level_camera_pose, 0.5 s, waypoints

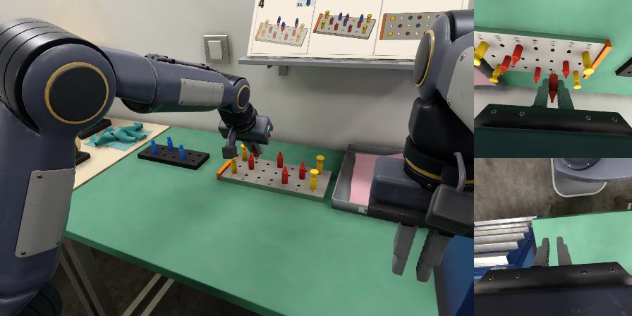R 178 279 226, 0 100 0, -90 0 43, 13. L 25 347 656, 25 82 52, -90 0 43, 14. Base. Camera 451, -3 49 87, 100 7 0
R544570307500600500410500543013 L506587414525582552410500543014 B500500500

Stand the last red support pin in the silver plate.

L507596413525582552410500543000
